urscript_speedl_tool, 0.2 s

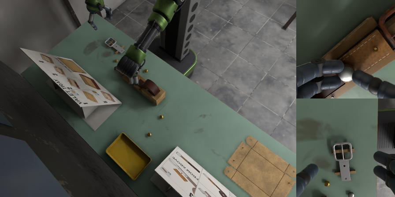R -292 753 764, 2 100 1, 67 -2 74, 80, tips 0 -49 146, 12 48 147, -12 48 147. L -119 868 473, 1 100 -3, -3 3 100, 12, tips 0 17 128, 12 -11 130, -12 -13 131. Base. Camera 903, -6 92 38, 100 6 0

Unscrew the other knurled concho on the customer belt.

speedl(in_tool([0.000, 0.000, 0.000, 0.00, 0.00, 0.00]), a=5) # right
rq_move(93) # right
set_thumb([0.000, 0.000, 0.000]) # right
set_index([0.000, 0.000, 0.000]) # right
set_middle([0.000, 0.000, 0.000]) # right
speedl(in_tool([-0.004, 0.001, -0.001, 0.00, -0.06, -2.22]), a=5) # left
rq_move(255) # left
set_thumb([0.000, 0.000, 0.000]) # left
set_index([0.000, 0.000, 0.000]) # left
set_middle([0.000, 0.000, 0.000]) # left
set_base([0.000, 0.000, 0.00])
